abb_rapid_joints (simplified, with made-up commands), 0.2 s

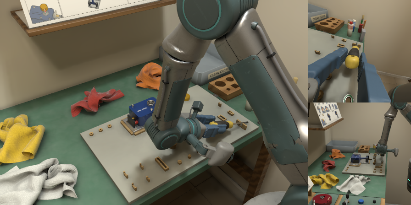R joints -8 36 133 -69 70 -11, 376 -171 81, -14 -90 -41, -99 15 0, 33. Torso joints 113. Base. Camera 13 436 695, 59 -53 -60, -66 -75 0
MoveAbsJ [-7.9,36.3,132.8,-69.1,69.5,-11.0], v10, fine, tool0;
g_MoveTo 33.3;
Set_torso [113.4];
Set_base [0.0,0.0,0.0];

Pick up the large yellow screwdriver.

MoveAbsJ [-7.5,35.3,133.1,-69.3,69.9,-11.7], v40, fine, tool0;
g_MoveTo 32.3;
